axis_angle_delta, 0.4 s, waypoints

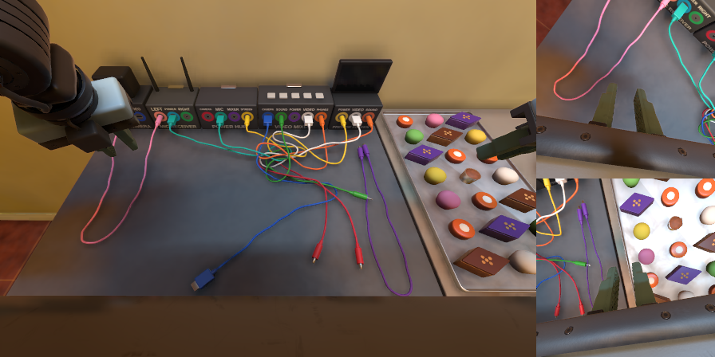R 414 -346 184, 35 1 -94, 0 -100 0, 19. L 449 252 159, 31 15 -94, 44 -90 0, 25. Base. Head 0 55. Camera 193 0 429, 57 0 -82, 0 -100 0

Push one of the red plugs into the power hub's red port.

right position: 0.0 0.0 0.0; rotation: 0.91 -0.41 -0.10 0.1
left position: -2.4 -8.2 -2.1; rotation: -0.02 -0.01 1.00 33.8
base: 0.0 0.0 0.0
head: 0.0 -0.1
